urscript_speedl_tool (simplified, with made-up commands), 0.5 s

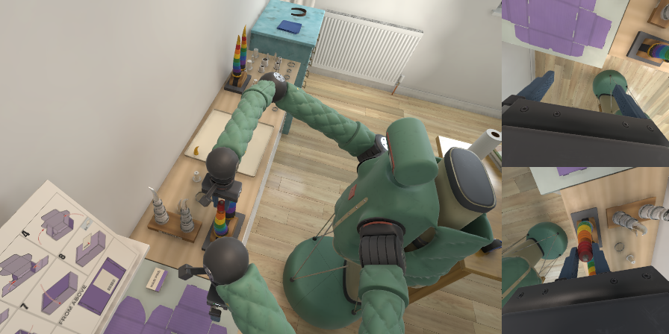R -15 797 492, 1 100 0, -96 1 27, 26. L 7 753 213, 0 100 0, 23 0 97, 110. Base. Camera 1102, 8 77 63, 100 -10 0

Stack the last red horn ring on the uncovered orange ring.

right: speedl(in_tool([0.000, 0.000, 0.036, 0.00, 0.00, 0.00]), a=5)
right: rq_move(254)
left: speedl(in_tool([0.000, 0.000, 0.000, 0.00, 0.00, 0.00]), a=5)
left: rq_move(0)
set_base([0.000, 0.000, 0.000])
